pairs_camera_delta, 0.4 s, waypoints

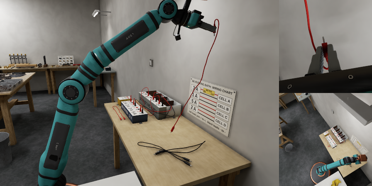R 331 -291 767, 95 30 11, -2 -28 96, 11. Camera 619, 1 -96 -28

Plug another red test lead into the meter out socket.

position x=+0 y=+0 z=+0 grip=-11
